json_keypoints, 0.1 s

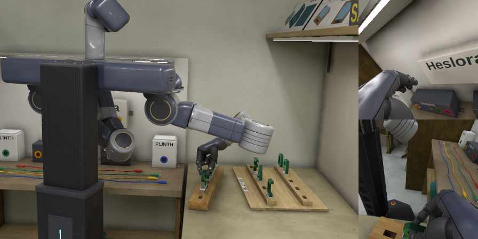R 293 -303 991, -47 -1 -88, -4 100 1, 0, tips 15 35 125, 16 58 126, 7 44 67, -10 41 59, -21 40 54. L 387 228 1182, 34 20 -92, -53 -77 -36, 96, tips 15 12 123, 21 -106 124, 4 -106 125, -13 -107 122, -28 -104 102. Base. Camera -1126 -643 1462, 94 29 -19, 30 -95 3
{"right": {"points": [349.4, -301.9, 1096.9, 293.1, -312.7, 991.0, 292.3, -292.3, 991.3], "thumb": [15.1, 35.4, 124.6], "index": [15.9, 57.8, 126.2], "middle": [6.7, 43.8, 66.6], "ring": [-10.3, 41.2, 59.2], "little": [-21.4, 40.2, 54.0]}, "left": {"points": [346.7, 204.6, 1292.2, 356.7, 183.5, 1160.9, 417.8, 272.9, 1202.5], "thumb": [15.0, 12.0, 123.1], "index": [21.1, -105.6, 124.2], "middle": [3.9, -106.2, 125.3], "ring": [-12.6, -106.9, 121.5], "little": [-28.1, -104.4, 102.2]}, "base": [0.0, 0.0, 0.000]}

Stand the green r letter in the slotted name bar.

{"right": {"points": [349.6, -302.0, 1093.7, 293.3, -312.6, 987.8, 292.5, -292.7, 988.1], "thumb": [16.0, 42.9, 122.6], "index": [17.0, 50.2, 124.0], "middle": [6.6, 43.7, 66.4], "ring": [-10.1, 41.2, 59.3], "little": [-20.9, 39.6, 54.6]}, "base": [0.0, 0.1, 0.000]}
